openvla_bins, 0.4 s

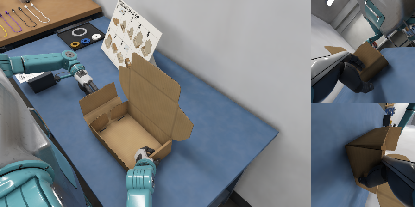R 7 205 850, 61 18 77, -61 -51 60, 7, tips 14 44 123, 21 65 124, 4 68 124. L -260 -16 1000, 41 87 27, -54 0 84, 53, tips 15 -13 124, 21 -81 126, 4 -81 125. Base. Camera 1597, 0 -68 -73

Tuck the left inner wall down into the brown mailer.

128 128 128 128 128 128 0 128 128 128 128 128 128 128 128 128 157 141 94 138 121 134 141 128 128 128 128 128 128 128 128 128 128 128 128
